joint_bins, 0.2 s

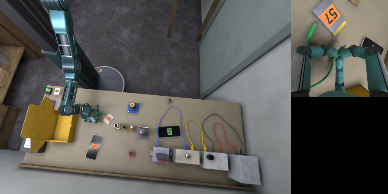R joints 85 33 56 31 -106 8, 240 -485 35, 43 -34 -83, -21 -94 27, 8, tips 0 -14 136, 8 5 135, -12 7 136. Torso joints 743. Base. Camera 595 -578 1072, -3 30 -95, 99 15 1

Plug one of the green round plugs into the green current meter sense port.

134 116 151 137 126 126 0 128 129 128 128 128 128 128 128 128 128 128 128 128
